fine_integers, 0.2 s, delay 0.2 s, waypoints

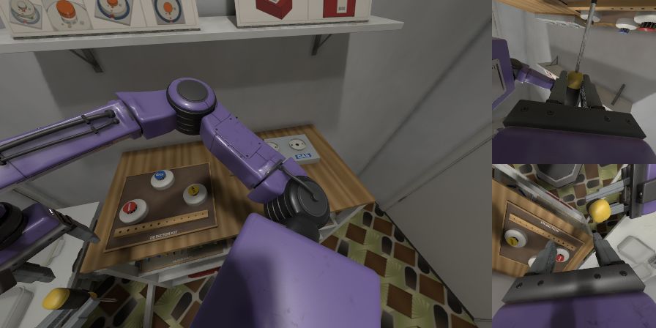R 434 24 283, 0 0 -100, 13 99 0, 70. L 396 81 193, 0 -100 -6, 100 0 0, 28. Base. Head -62 49. Camera 87 -69 648, 30 -58 -76, -89 -46 0
43377,2400,28286,-2051,-31320,-64,7000,39628,8110,19335,12458,12576,-11813,2820,0,0,0,-10906,8562

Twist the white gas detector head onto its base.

49540,-6846,23162,-5338,-30983,8,7000,39610,8101,19373,12568,12595,-11829,1838,2,4,0,-10904,8562
